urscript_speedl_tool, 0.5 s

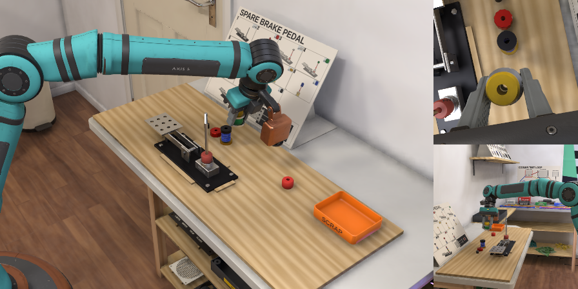R 48 761 1215, -25 91 34, 81 0 59, 35. Camera 887, -1 57 82, 100 1 0

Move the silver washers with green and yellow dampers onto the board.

speedl(in_tool([-0.056, 0.007, 0.119, 0.00, 0.00, 0.00]), a=5)
rq_move(198)
